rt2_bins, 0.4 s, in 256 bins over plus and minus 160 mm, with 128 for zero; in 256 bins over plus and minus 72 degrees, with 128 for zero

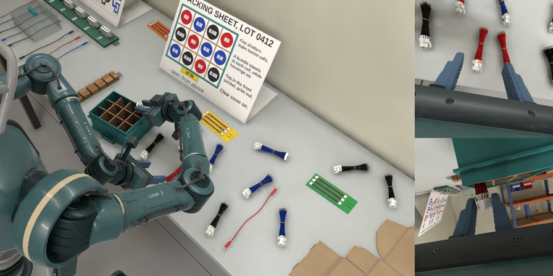R 557 21 109, 6 90 -42, -100 7 0, 24. L 373 -153 104, 67 -20 -71, -27 -96 2, 60. Base. Camera -141 -638 1132, 53 32 -78, 51 -86 0

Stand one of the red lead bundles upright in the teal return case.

0 128 128 128 128 128 128 223 137 128 104 128 127 127 168 128 128 128
